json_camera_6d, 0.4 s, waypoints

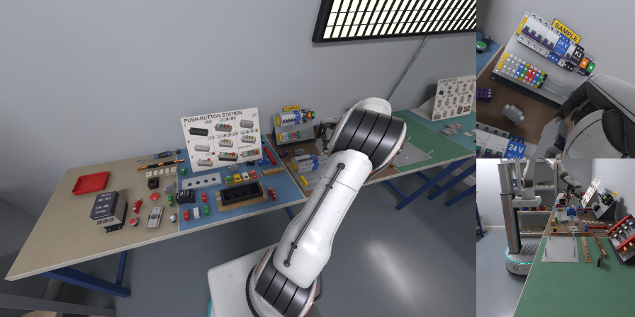R 453 -81 917, 2 70 71, -4 -71 71, 52, tips 22 17 176, 21 115 178, 9 64 89, -14 60 80, -31 59 72. Base. Head -19 45. Camera 1588, 0 -71 -71
{"arm": {"position": [0.453, -0.081, 0.917], "rotation": [-0.999, 0.041, -0.015, -0.039, -0.708, 0.705], "gripper": 0.052, "thumb": [0.022, 0.017, 0.176], "index": [0.021, 0.115, 0.178], "middle": [0.009, 0.064, 0.089], "ring": [-0.014, 0.060, 0.080], "little": [-0.031, 0.059, 0.072]}, "base": [0.000, 0.000, 0.000], "head": [-0.329, 0.784]}

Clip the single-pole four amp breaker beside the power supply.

{"arm": {"position": [0.463, -0.031, 0.942], "rotation": [-0.965, 0.188, -0.183, -0.262, -0.686, 0.679], "gripper": 0.036, "thumb": [0.022, 0.028, 0.176], "index": [0.022, 0.104, 0.177], "middle": [0.009, 0.064, 0.089], "ring": [-0.014, 0.060, 0.080], "little": [-0.031, 0.059, 0.072]}, "base": [0.000, 0.000, 0.000], "head": [-0.327, 0.784]}
